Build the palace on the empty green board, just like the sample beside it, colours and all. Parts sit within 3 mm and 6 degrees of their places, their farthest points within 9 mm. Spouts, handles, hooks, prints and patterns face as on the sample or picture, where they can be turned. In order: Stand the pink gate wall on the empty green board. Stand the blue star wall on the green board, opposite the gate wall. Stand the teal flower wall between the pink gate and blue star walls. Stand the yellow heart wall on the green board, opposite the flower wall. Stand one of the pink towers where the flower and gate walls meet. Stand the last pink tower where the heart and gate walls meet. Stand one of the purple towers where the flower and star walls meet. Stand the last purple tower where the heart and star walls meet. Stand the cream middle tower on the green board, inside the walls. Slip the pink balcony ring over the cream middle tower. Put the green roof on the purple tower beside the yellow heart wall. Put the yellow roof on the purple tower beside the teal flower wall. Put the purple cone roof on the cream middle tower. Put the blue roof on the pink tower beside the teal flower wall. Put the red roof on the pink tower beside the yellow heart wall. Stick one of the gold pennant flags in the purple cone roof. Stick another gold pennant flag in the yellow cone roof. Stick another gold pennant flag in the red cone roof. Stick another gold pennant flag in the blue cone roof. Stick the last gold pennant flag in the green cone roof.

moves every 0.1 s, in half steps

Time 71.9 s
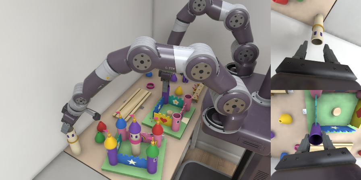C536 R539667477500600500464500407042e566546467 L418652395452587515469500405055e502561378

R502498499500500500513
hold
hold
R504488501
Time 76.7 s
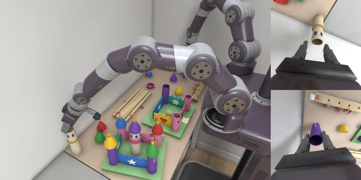C536 R584661538499600500483500401042e599546503 L419652395452587515469499405055e502561378

R485422474500492500500
R480428465499488498500
R472432455499484498500
R465438446498482501500
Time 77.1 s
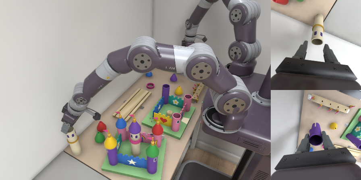C536 R579646530500600501493501400042e599535491 L418652395452587515469499405055e502561378

R460446438498478501500
R458454432498476501500
R453460423498474501500
R447466419498470501500
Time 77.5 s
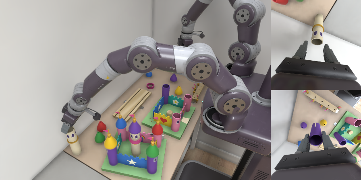C536 R568636515500600501511501401042e598528479 L418652395452587515469499405055e502561378

R443472414498468501500
R443478412498470501500
R443484412498470501500
R442488410498468501500
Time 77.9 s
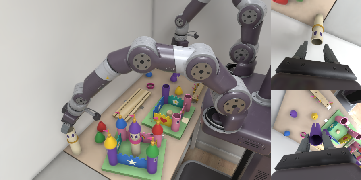C536 R556632497501600501534501406042e596525468 L418652395452587515469500405055e502561378

R442492410498468501500
R442494410498468501500
R442494410497468503500
R442494410497468503500
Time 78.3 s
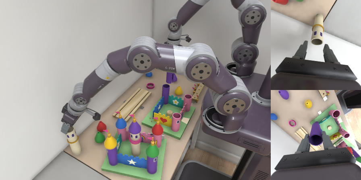C536 R543631477500600501555501416042e591525461 L418652395452587515469500405055e502561378

R442496410498468501500
R442496410498468501500
R442502410498468501500
R443508412498468501500
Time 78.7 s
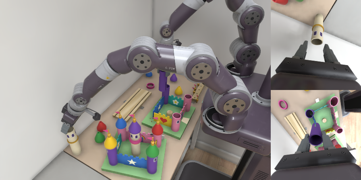C536 R529631458501600501573500432042e583527454 L418652395452587515469500405055e502561378

R446516417496470501500
R451526424497472503500
R460538438499478503500
R468546450498482501500
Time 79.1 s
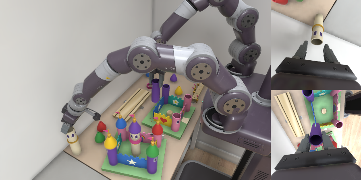C536 R519638444500600501584500446042e573533447 L418652395452587515469500405055e502561378

R477556463498486501500
R485560475499490503500
R493550485
R498536494
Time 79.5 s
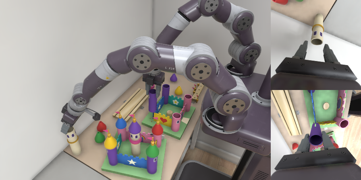C536 R516649439500600500587500451042e565541444 L418652395452587515469500405055e502561378

R502520499
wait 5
R503498501
hold
hold
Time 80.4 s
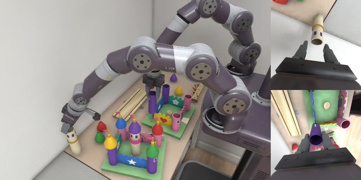C536 R516651439500600500587500451042e564542444 L418652395452587515469500405055e502561378

R503498503500498500500
R504500505
R504502505
R503506503
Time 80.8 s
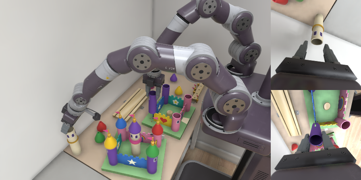C536 R516651440500600500588500452042e564542444 L418652395452587515469500405055e502561378

R503510501
R502510499
R504510499
R504510501
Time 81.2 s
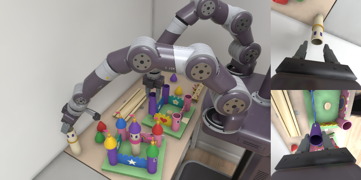C536 R516654440500600500588500452042e563544444 L418652395452587515469500405055e502561378

R503510501
R503510501
R503508501
R503508501
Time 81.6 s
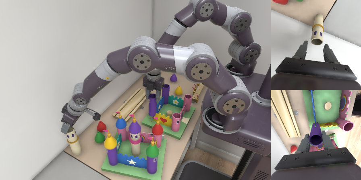C536 R516656440500600500588500452042e562545444 L418652395452587515469500405055e502561378

R502510499
R504510499
R503510501
R503510501
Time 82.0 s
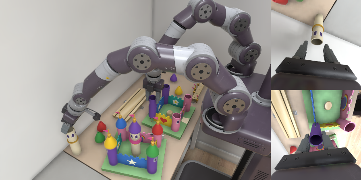C536 R516659440500600500588500452042e561547444 L418652395452587515469500405055e502561378

R503508501
R502508499
R502510499
R502510499
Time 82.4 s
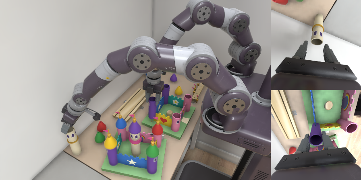C536 R516661440500600500588500452042e560548443 L418652395452587515469500405055e502561378

R503510501
R503508501
R503508501
R503510501
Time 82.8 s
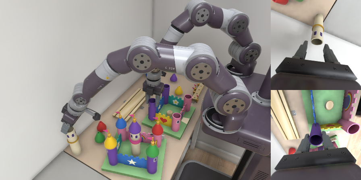C536 R516664440500600500588500452042e558550443 L418652395452587515469500405055e502561378

R503510501
R502510499
R504510499
R504508501
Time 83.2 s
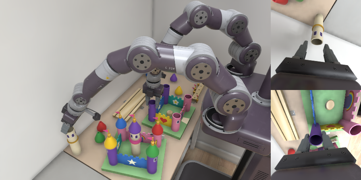C536 R516666439500600500588500452042e557552443 L418652395452587515469500405055e502561378

R503508501
R502506499
R502502499
R503498501
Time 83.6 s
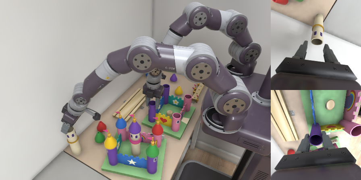C536 R516668440500600500588500452042e557553443 L418652395452587515469500405055e502561378

hold
hold
hold
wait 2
R502498499 L502510499
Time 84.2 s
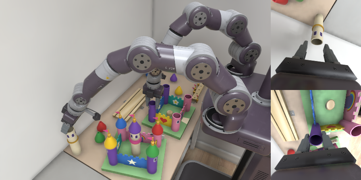C536 R516668440500600500588500452042e557553443 L418652395452587515469500405055e502561378

L502524499499500498500
L502530499
L503528501
L503522501
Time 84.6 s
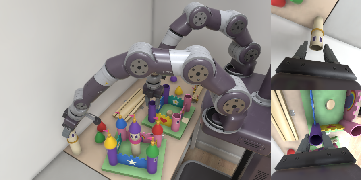C536 R516668439500600500588500452042e557553443 L418659395453587515469500405055e500566378

L504514501
L504506501
hold
hold
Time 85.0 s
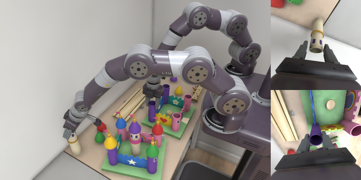C536 R516668439500600500588500452042e557553443 L418661395453587515469500405055e500567378

R503498501500498500513 L502496499500500500485
hold
hold
hold
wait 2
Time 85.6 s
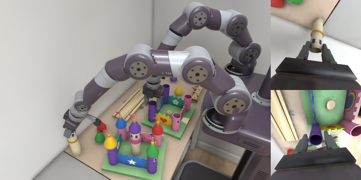C536 R516668440500600500588500453055e557553443 L418660395453587515469500405042e500567378

R503478501 L504474501
R503460503 L504446501
R508456512 L507416502
R515462525 L514400504
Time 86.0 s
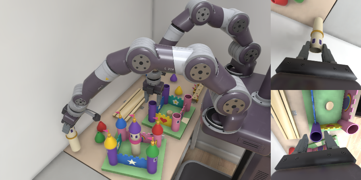C536 R516661441500600500588500453055e560548444 L419651395453587515469500405042e503560378

R526470550 L518392504
R535476577 L523394505500502500500
R540482592 L530400509
R544488597 L539408510500502500500
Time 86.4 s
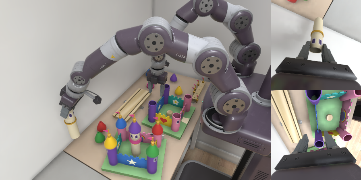C536 R523656455500600500588500453055e565542453 L423628396453587515468500405042e512546377

R544492599 L546418510499504504500
R544494599 L553424512501504508500
R544496599 L562434515503506508500
R544496599 L570444519501508504500
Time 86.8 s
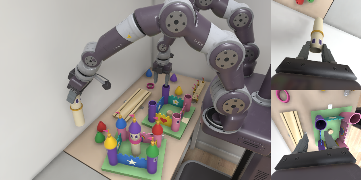C536 R532655476500600499588500453055e571540465 L434612398449584518465499406042e525533377

R545496601 L579456522499508498500
R545498601 L586468524497508492500
R543500602 L590478529499510490500
R542502600 L593486530499514492500
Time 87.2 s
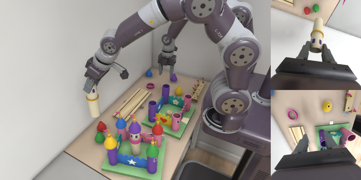C536 R541654497499600499588500453055e576540476 L452605403453586520460499409042e540525376

R539504590 L596494533498516494500
R535508577 L594498534499514496500
R526512557 L579500528
R516512535e503510516 L565500522502496499500e539482497
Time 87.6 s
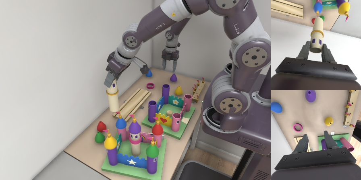C536 R549656514499600499588500453055e580542486 L471604410456587523452499412042e553521375

R508508516 L563502523499480498500
L570500527499468498500
L576500531500464500500
R501496497502500499500 L581500534500462500500
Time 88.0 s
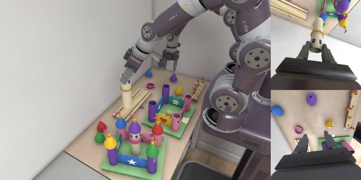C536 R549657516500600499588500453055e580544487 L486605416453587514471499404042e562519374

L585502539500462500500
L586506543500464500500
R500500500 L586512547500464500500
L589518550502464499500
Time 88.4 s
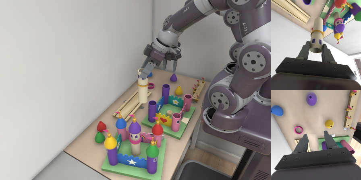C536 R549657516500600500588500453055e580544487 L504606425450587500498499400042e566521375

L589526552502466499500
L588532553501468497500
L579536551501470497500
L571544548499474498500
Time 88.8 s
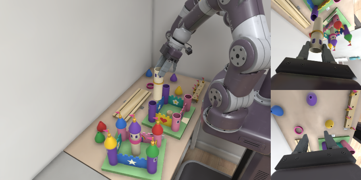C536 R549657516500600500588500453055e580544487 L523613436451587488523500403042e565524388

L563550544500478500500
L557554538502480499500
L549558532501482497500
L541562526501484497500
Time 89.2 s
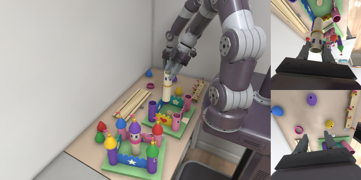C536 R549658516500600500588500453055e580544487 L535624445453586481538500407042e566528405

L532570521501486497500
L525574517501490497500
L519576513500492500500
L513576506
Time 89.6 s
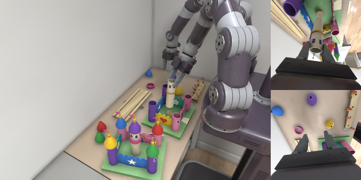C536 R549657516500600500588500453055e580544487 L540640449455586477546500411042e568538418

L507560502501498497500
L504540499
L501520497
L501506496
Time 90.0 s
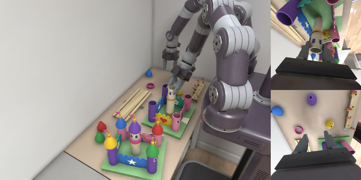C536 R549657516500600500588500453055e580544487 L541649450456587476547499412042e568543423

hold
hold
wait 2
R501498496 L501500496
R500498494 L500500494
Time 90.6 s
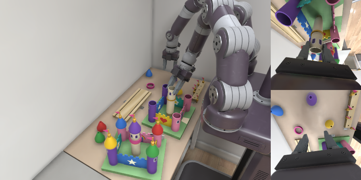C536 R549658516500600500588500453055e580544487 L541650450457587477547499411042e568543423

hold
hold
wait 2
L502498499
L503502501
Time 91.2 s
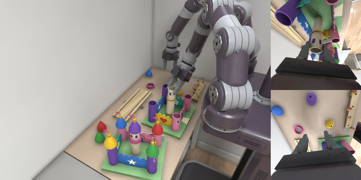C536 R549658516500600500588500453055e580544487 L541650450457587477547500411042e568543423

L502506499
L501508497
L501510497
L501510497
